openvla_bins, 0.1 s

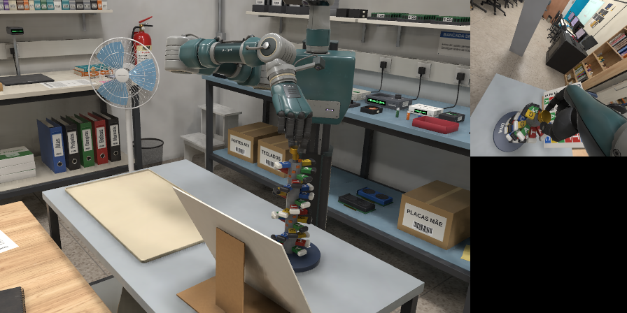R 137 -25 1053, -2 95 33, 30 32 -90, 12, tips 14 28 125, 16 66 125, 7 44 69, -10 42 62, -22 41 56. Base. Camera 1457, 2 -94 -33

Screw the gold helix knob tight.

128 128 128 128 128 128 39 126 120 130 127 136 129 128 128 128 128 128 128 128 128 128 128 128 128
